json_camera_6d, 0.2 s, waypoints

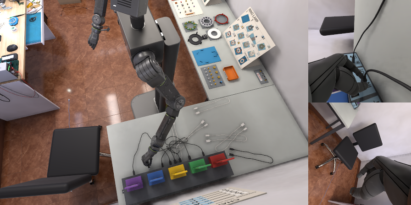R -454 -424 1328, -42 30 86, -11 92 -38, 15, tips 13 20 105, 13 59 105, 6 37 62, -8 34 55, -18 33 50. L -41 428 1207, 18 90 39, 97 -23 9, 4, tips 13 -26 104, 14 -48 105, 6 -37 55, -8 -35 49, -18 -34 44. Base. Camera 2103, -1 -38 -93
{"right": {"position": [-0.454, -0.424, 1.328], "rotation": [0.901, 0.252, 0.352, -0.108, 0.919, -0.380], "gripper": 0.015, "thumb": [0.013, 0.020, 0.105], "index": [0.013, 0.059, 0.105], "middle": [0.006, 0.037, 0.062], "ring": [-0.008, 0.034, 0.055], "little": [-0.018, 0.033, 0.050]}, "left": {"position": [-0.041, 0.428, 1.207], "rotation": [-0.166, -0.363, 0.917, 0.970, -0.227, 0.086], "gripper": 0.004, "thumb": [0.013, -0.026, 0.104], "index": [0.014, -0.048, 0.105], "middle": [0.006, -0.037, 0.055], "ring": [-0.008, -0.035, 0.049], "little": [-0.018, -0.034, 0.044]}, "base": [0.000, 0.000, 0.000]}

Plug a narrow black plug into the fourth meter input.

{"right": {"position": [-0.454, -0.425, 1.328], "rotation": [0.902, 0.251, 0.352, -0.108, 0.919, -0.380], "gripper": 0.015, "thumb": [0.013, 0.020, 0.105], "index": [0.013, 0.059, 0.105], "middle": [0.006, 0.036, 0.061], "ring": [-0.008, 0.034, 0.055], "little": [-0.018, 0.033, 0.049]}, "left": {"position": [-0.042, 0.429, 1.208], "rotation": [-0.166, -0.364, 0.917, 0.970, -0.227, 0.086], "gripper": 0.000, "thumb": [0.014, -0.033, 0.103], "index": [0.014, -0.043, 0.104], "middle": [0.006, -0.037, 0.055], "ring": [-0.008, -0.036, 0.048], "little": [-0.018, -0.035, 0.044]}, "base": [0.000, 0.000, 0.000]}
